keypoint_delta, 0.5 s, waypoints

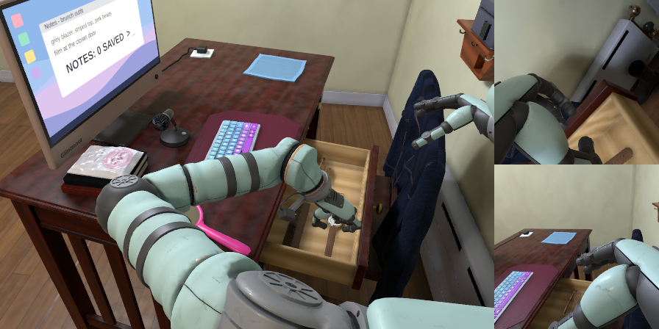R 280 326 523, -73 59 33, 35 -9 93, 81, tips 13 -10 103, 18 89 104, 3 90 105. L 182 588 535, 3 98 19, -98 -1 20, 18, tips 14 -18 90, 14 -61 92, 5 -37 63. Camera 718, 0 62 79, 100 -1 0

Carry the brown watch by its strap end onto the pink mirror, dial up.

R500500500 L520600575490506462496505450t500501501i500500500m500500500
